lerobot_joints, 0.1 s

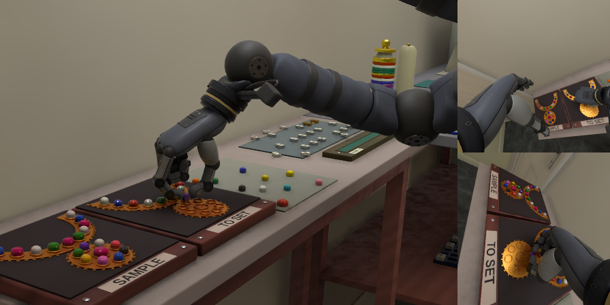R joints 53 27 -46 86 56 -72 -4, 624 -98 28, 0 0 -100, 72 69 0, 1, tips 18 34 106, 19 57 108, 7 44 67, -10 41 60, -21 40 54. L joints 108 11 -70 71 67 -99 55, 611 11 365, 0 0 -100, -100 0 0, 96, tips 15 12 123, 21 -106 124, 4 -106 125, -13 -107 122, -28 -104 102. Torso joints 665. Camera 264 829 360, 29 -92 -25, -95 -31 4
{"right_j1.pos": 53.3, "right_j2.pos": 26.7, "right_j3.pos": -46.2, "right_j4.pos": 85.9, "right_j5.pos": 56.0, "right_j6.pos": -71.6, "right_j7.pos": -3.6, "right_grip.pos": 1, "right_thumb_x.pos": 17.6, "right_thumb_y.pos": 34.2, "right_thumb_z.pos": 106.3, "right_index_x.pos": 18.8, "right_index_y.pos": 56.7, "right_index_z.pos": 107.8, "right_middle_x.pos": 6.7, "right_middle_y.pos": 43.9, "right_middle_z.pos": 66.8, "right_ring_x.pos": -10.0, "right_ring_y.pos": 41.4, "right_ring_z.pos": 59.5, "right_little_x.pos": -21.3, "right_little_y.pos": 40.5, "right_little_z.pos": 53.8, "left_j1.pos": 108.4, "left_j2.pos": 10.6, "left_j3.pos": -69.6, "left_j4.pos": 71.0, "left_j5.pos": 67.0, "left_j6.pos": -99.1, "left_j7.pos": 55.2, "left_grip.pos": 100, "left_thumb_x.pos": 15.1, "left_thumb_y.pos": 12.0, "left_thumb_z.pos": 123.1, "left_index_x.pos": 21.1, "left_index_y.pos": -105.7, "left_index_z.pos": 124.2, "left_middle_x.pos": 4.0, "left_middle_y.pos": -106.2, "left_middle_z.pos": 125.3, "left_ring_x.pos": -12.5, "left_ring_y.pos": -106.9, "left_ring_z.pos": 121.5, "left_little_x.pos": -28.1, "left_little_y.pos": -104.4, "left_little_z.pos": 102.2, "t1.pos": 665.5}

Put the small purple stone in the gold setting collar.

{"right_j1.pos": 52.7, "right_j2.pos": 26.7, "right_j3.pos": -46.3, "right_j4.pos": 85.5, "right_j5.pos": 55.7, "right_j6.pos": -70.8, "right_j7.pos": -3.9, "right_grip.pos": 0, "right_thumb_x.pos": 17.7, "right_thumb_y.pos": 38.6, "right_thumb_z.pos": 104.3, "right_index_x.pos": 19.6, "right_index_y.pos": 51.7, "right_index_z.pos": 105.8, "right_middle_x.pos": 6.7, "right_middle_y.pos": 44.9, "right_middle_z.pos": 65.3, "right_ring_x.pos": -10.0, "right_ring_y.pos": 42.1, "right_ring_z.pos": 57.8, "right_little_x.pos": -21.1, "right_little_y.pos": 41.0, "right_little_z.pos": 52.6, "left_j1.pos": 108.4, "left_j2.pos": 10.7, "left_j3.pos": -69.6, "left_j4.pos": 71.0, "left_j5.pos": 67.0, "left_j6.pos": -99.1, "left_j7.pos": 55.2, "left_grip.pos": 100, "left_thumb_x.pos": 15.1, "left_thumb_y.pos": 12.0, "left_thumb_z.pos": 123.1, "left_index_x.pos": 21.1, "left_index_y.pos": -105.7, "left_index_z.pos": 124.2, "left_middle_x.pos": 4.0, "left_middle_y.pos": -106.2, "left_middle_z.pos": 125.3, "left_ring_x.pos": -12.5, "left_ring_y.pos": -106.9, "left_ring_z.pos": 121.5, "left_little_x.pos": -28.1, "left_little_y.pos": -104.4, "left_little_z.pos": 102.2, "t1.pos": 665.5}
